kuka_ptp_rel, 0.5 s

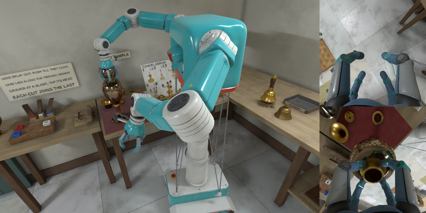R joints 94 50 -102 86 106 -67 -50, 517 -228 316, 0 1 -100, -14 99 1, 44, tips 0 -30 122, 31 0 122, 0 27 122, -27 0 122. L joints 49 68 -74 126 -135 69 14, 394 283 204, 34 -1 -94, 42 -90 16, 56, tips 0 35 123, 34 0 123, 0 -34 123, -34 0 123. Torso joints 598. Base. Camera 294 861 735, -6 -85 -53, -99 12 -9

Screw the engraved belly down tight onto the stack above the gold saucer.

R: PTP_REL {A1 -2.79, A2 0.20, A3 4.64, A4 -0.28, A5 -2.84, A6 -3.05, A7 -57.41}
R: GRIP(41.4)
L: PTP_REL {A1 0.08, A2 -0.01, A3 0.03, A4 -0.01, A5 0.11, A6 0.06, A7 -0.03}
L: GRIP(56.0)
